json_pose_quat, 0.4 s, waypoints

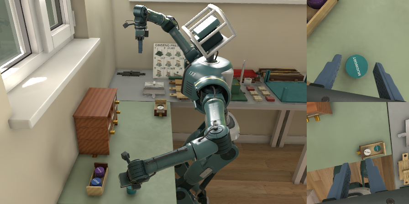R 398 -140 430, 1 0 -100, 0 -100 0, 27. L 394 498 56, 19 -53 -83, -94 -35 1, 56. Base. Camera 291 1267 851, 2 -88 -47, -100 -3 1
{"right": {"position": [0.398, -0.140, 0.430], "rotation": [0.000, -1.000, -0.001, -0.004], "gripper": 0.027}, "left": {"position": [0.394, 0.498, 0.056], "rotation": [0.172, 0.786, -0.544, 0.238], "gripper": 0.056}, "base": [0.000, 0.000, 0.000]}

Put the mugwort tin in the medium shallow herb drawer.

{"right": {"position": [0.398, -0.139, 0.430]}, "left": {"position": [0.395, 0.497, 0.040], "gripper": 0.033}}
